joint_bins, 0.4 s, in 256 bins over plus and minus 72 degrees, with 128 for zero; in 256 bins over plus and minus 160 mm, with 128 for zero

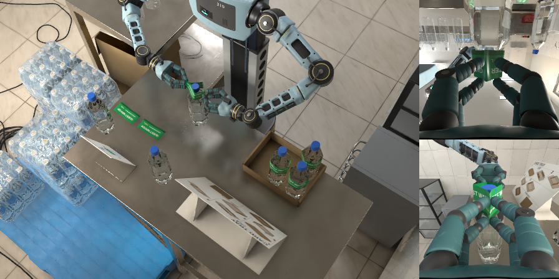R joints 29 50 -58 114 136 -36 2, 376 22 248, 1 100 -9, 100 -1 0, 0, tips 18 -6 133, 19 9 134, -19 8 133, -19 -8 133. L joints 37 77 -64 111 -19 55 -18, 377 145 247, -1 -98 -18, 100 -1 0, 13, tips 19 15 131, 19 -14 131, -19 -15 131, -19 14 131. Torso joints 837. Base. Camera 1164 836 1840, -35 -31 -88, -59 80 -5

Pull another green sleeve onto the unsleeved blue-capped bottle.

124 124 129 123 129 126 123 0 128 128 128 128 128 128 128 128 128 128 128 128 138 130 125 137 94 123 159 35 128 128 128 128 128 128 128 128 128 128 128 128 128 128 128 128
